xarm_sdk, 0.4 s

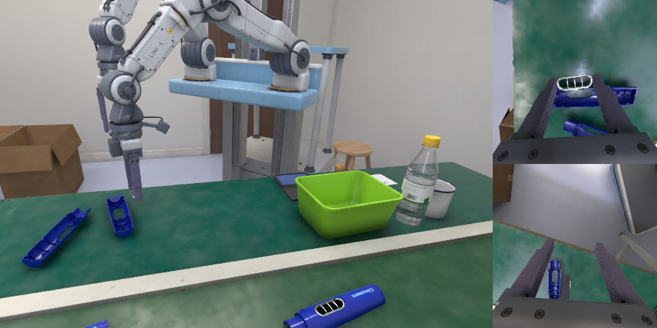R 679 -150 163, 0 0 -100, -87 50 0, 62. L 782 13 52, 0 0 -100, 45 89 0, 53. Camera 1181 545 389, -80 -45 -39, -50 86 4
right.set_servo_cartesian([678.9, -150.2, 162.9, -179.9, -0.1, -120.0])
right.set_gripper_position(662)
left.set_servo_cartesian([782.1, 13.4, 52.2, 180.0, -0.3, 153.1])
left.set_gripper_position(565)

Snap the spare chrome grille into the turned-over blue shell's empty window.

right.set_servo_cartesian([678.8, -150.2, 162.9, -179.9, -0.1, -120.0])
left.set_servo_cartesian([825.6, -2.1, 48.2, 180.1, -0.1, 150.1])
left.set_gripper_position(513)
